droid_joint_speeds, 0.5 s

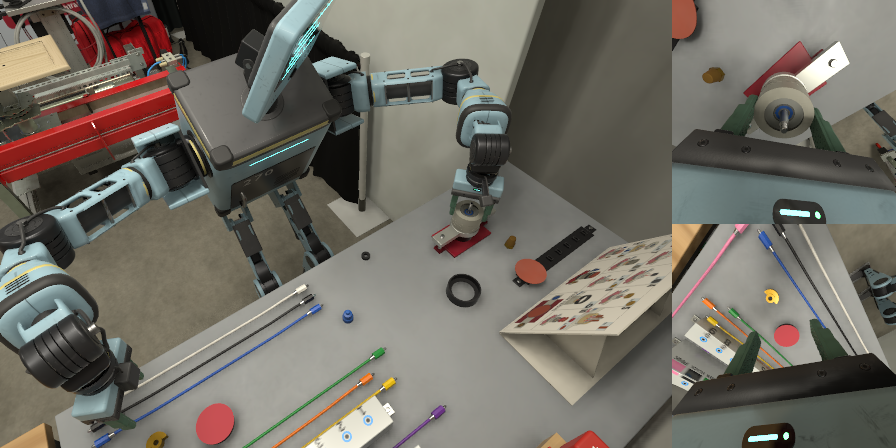R joints 148 62 -104 74 -81 103 -53, 536 -503 182, 0 0 -100, -90 44 0, 70. L joints 134 56 -98 96 98 -93 167, 534 337 96, 0 0 -100, -80 -60 0, 71. Torso joints 357. Base. Camera 921 -313 884, -54 34 -77, 57 82 -4

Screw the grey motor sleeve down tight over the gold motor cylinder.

[0.00, 0.00, 0.00, 0.00, 0.00, 0.00, 0.00, 0.37, -0.05, 0.00, 0.06, 0.00, -0.02, -0.03, -1.44, 0.45, 0.000, 0.000, 0.000, 0.000]
